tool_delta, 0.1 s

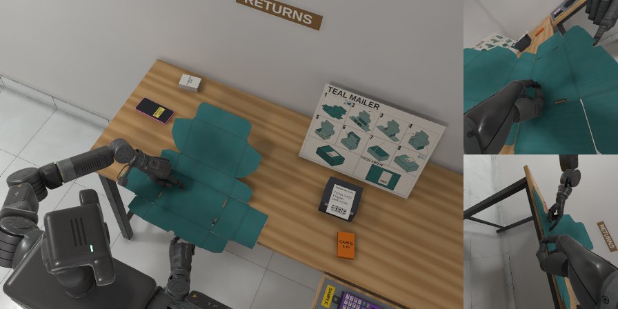R -70 1467 519, 36 83 43, -38 -29 88, 0, tips 33 78 95, 29 107 123, 5 40 64, -10 38 59, -22 38 55. L -164 1459 776, 15 99 0, -98 15 10, 0, tips 32 -78 95, 28 -114 119, 5 -40 64, -10 -38 59, -22 -38 54. Base. Camera 2257, 4 85 53, 100 -5 0

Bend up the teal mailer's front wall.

R474522485500500501500t500500500i499503499m500500500r500499500l500500500 L501505509495500500500t500500500i499519506m500500501r500500500l500500501 B500500500
